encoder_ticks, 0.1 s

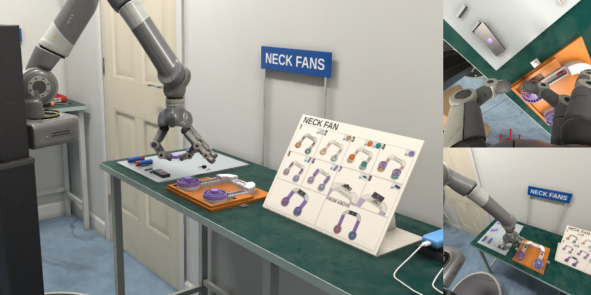R joints 29 27 -30 122 11 42 -28, 320 -365 887, 0 -1 -100, 55 -83 1, 21, tips 0 -23 158, 30 122 159, 0 21 160, -30 122 159. Torso joints 740. Camera -985 -1645 1378, 75 62 -24, 64 -77 1
2375,2350,1712,3434,2171,2529,1731,21,0,-23,158,30,122,159,0,21,160,-30,122,159,740

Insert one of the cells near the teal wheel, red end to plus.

2362,2308,1766,3485,2129,2492,1615,21,0,-24,158,30,125,156,0,21,160,-30,126,156,740
